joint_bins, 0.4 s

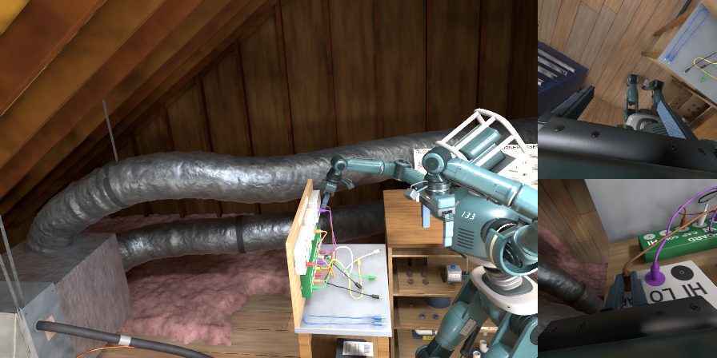R joints 113 86 -98 91 83 -85 -157, 452 -559 234, 35 -12 -93, 33 94 1, 13. L joints 160 48 -119 99 -43 110 -132, 331 251 448, 0 0 -100, 0 -100 0, 110. Torso joints 380. Base. Camera 886 1316 1038, -10 -94 -32, -98 14 -11

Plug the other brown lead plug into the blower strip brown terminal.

128 128 128 128 128 128 128 57 128 128 128 128 128 128 128 255 128 128 128 128
